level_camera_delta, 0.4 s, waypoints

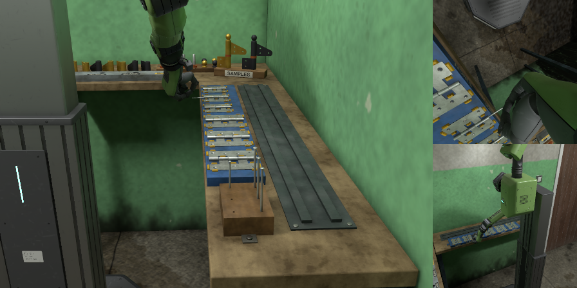R -70 355 1324, 61 41 68, -63 77 11, 0, tips 17 39 107, 19 52 108, 7 43 74, -10 41 66. Base. Camera 406, 0 37 93, 100 0 0

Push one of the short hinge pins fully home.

R498495507516556552500t501502498i501497498m500500497r500500497
